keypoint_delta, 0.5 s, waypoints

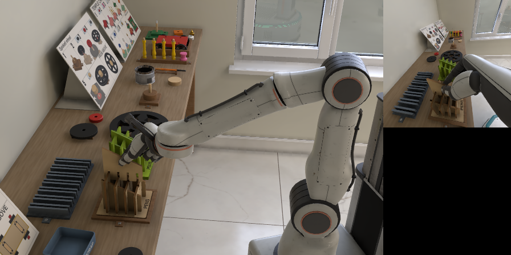R -181 848 1226, -64 75 16, 22 -2 98, 0, tips 21 56 176, 24 76 178, 9 64 89, -15 61 79, -31 59 72. Base. Camera 1023, 1 52 86, 100 -1 0

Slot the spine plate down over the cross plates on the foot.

R500508500498500495500500504t506532486i506468485m500499500r500500500l501500501 B500500500
